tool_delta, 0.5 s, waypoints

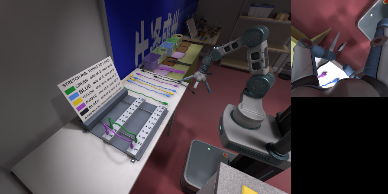R 431 687 921, -12 99 7, -49 0 -87, 32, tips 0 -26 128, 124 0 138, 0 26 127, -124 0 138. Base. Camera 1515, 1 66 75, 100 -1 0

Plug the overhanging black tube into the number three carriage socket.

R497500494500504500503t500498503i499500501m500502503r500500501 B500500500
